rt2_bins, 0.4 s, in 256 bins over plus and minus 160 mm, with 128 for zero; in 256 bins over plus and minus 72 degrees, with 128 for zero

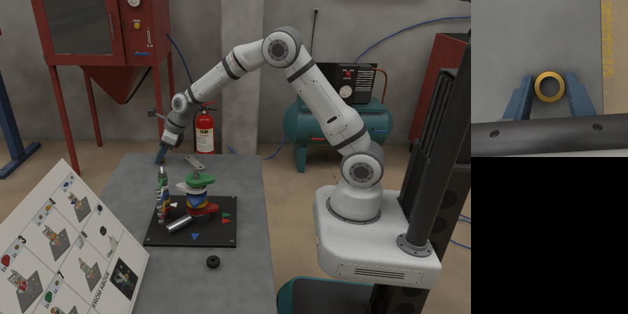R 716 -117 836, 45 7 -89, 17 -98 1, 36. Camera 314 931 1434, 11 -87 -48, -99 -13 1

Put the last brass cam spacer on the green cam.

0 128 129 134 128 128 128 185
